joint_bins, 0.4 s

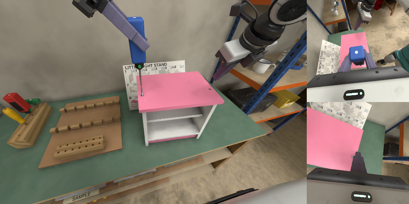R joints 127 73 -102 120 86 -92 41, 460 -362 356, 46 -14 -88, 2 -99 17, 0. L joints 106 14 -67 65 121 -85 -35, 485 -80 492, -7 -69 -72, -99 11 0, 42. Torso joints 391. Base. Head -15 43. Camera 149 -21 585, 70 -19 -69, -26 -97 0

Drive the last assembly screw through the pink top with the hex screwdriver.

128 128 128 128 128 128 128 0 127 129 128 130 128 128 129 63 128 128 128 128 128 128
